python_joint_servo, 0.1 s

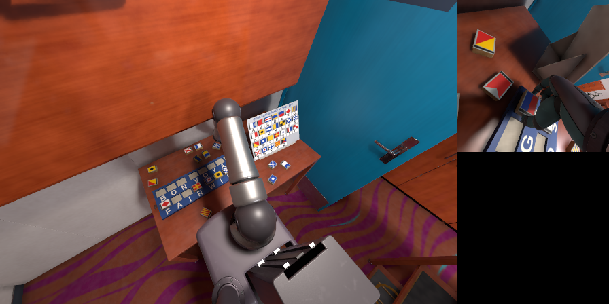R joints 15 71 0 79 119 -45 -61, 542 -239 43, -17 -1 -99, 7 -100 0, 34, tips 16 13 124, 15 79 125, 6 45 63, -10 43 56, -22 41 51. Torso joints 765. Base. Camera 8 117 901, 52 -29 -81, -48 -88 0
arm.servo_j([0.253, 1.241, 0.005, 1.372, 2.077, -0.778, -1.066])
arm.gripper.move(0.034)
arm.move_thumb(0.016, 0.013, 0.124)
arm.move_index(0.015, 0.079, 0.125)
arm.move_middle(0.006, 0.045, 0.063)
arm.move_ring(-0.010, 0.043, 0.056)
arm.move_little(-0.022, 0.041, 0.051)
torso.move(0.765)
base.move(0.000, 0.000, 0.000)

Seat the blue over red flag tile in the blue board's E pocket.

arm.servo_j([0.251, 1.260, 0.004, 1.357, 2.073, -0.775, -1.058])
arm.gripper.move(0.019)
arm.move_thumb(0.017, 0.027, 0.123)
arm.move_index(0.016, 0.066, 0.123)
arm.move_little(-0.021, 0.041, 0.051)
